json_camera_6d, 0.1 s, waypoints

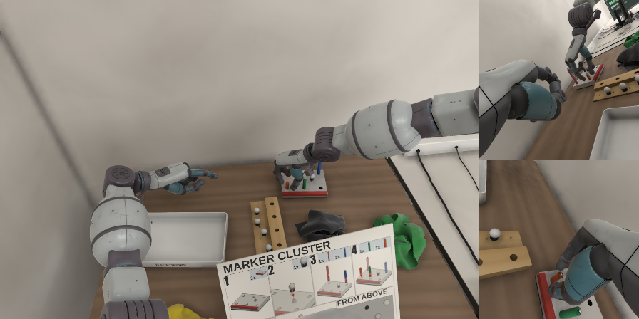R 169 83 1211, 5 73 68, -77 -41 49, 13, tips 21 34 153, 23 82 155, 9 54 93. L -146 99 1122, 47 45 76, -70 71 2, 0, tips 44 -96 117, 40 -136 150, 8 -50 80. Base. Camera 931, -6 -74 -66
{"right": {"position": [0.169, 0.083, 1.211], "rotation": [-0.634, 0.549, -0.545, -0.772, -0.406, 0.489], "gripper": 0.013, "thumb": [0.021, 0.034, 0.153], "index": [0.023, 0.082, 0.155], "middle": [0.009, 0.054, 0.093]}, "left": {"position": [-0.146, 0.099, 1.122], "rotation": [0.531, 0.540, -0.653, -0.704, 0.710, 0.016], "gripper": 0.000, "thumb": [0.044, -0.096, 0.117], "index": [0.040, -0.136, 0.150], "middle": [0.008, -0.050, 0.080]}, "base": [0.000, 0.000, 0.000]}

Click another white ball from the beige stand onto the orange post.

{"right": {"position": [0.166, 0.061, 1.191], "rotation": [-0.634, 0.549, -0.545, -0.772, -0.407, 0.488], "gripper": 0.014, "thumb": [0.021, 0.034, 0.154], "index": [0.023, 0.082, 0.155], "middle": [0.009, 0.054, 0.093]}, "left": {"position": [-0.146, 0.099, 1.122], "rotation": [0.531, 0.540, -0.653, -0.704, 0.710, 0.016], "gripper": 0.000, "thumb": [0.044, -0.095, 0.117], "index": [0.040, -0.136, 0.150], "middle": [0.008, -0.050, 0.080]}, "base": [0.000, 0.000, 0.000]}
